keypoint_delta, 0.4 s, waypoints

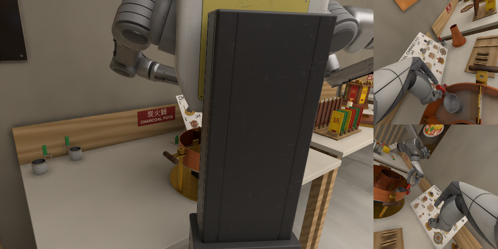R 436 256 1184, -42 90 8, -89 -43 16, 21, tips 14 25 134, 16 78 136, 7 47 80, -11 43 72. L 150 348 1083, 2 100 0, -16 0 -99, 9, tips 16 -34 133, 17 -69 135, 7 -49 68, -12 -46 60. Base. Camera 577, 1 34 94, 100 -3 0

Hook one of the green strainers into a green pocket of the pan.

R500500500496498501504502499t500501500i501499499m500501500r501500500 L500481500500499496501499505t500502501i500500501m500501509r500503509 B500500500
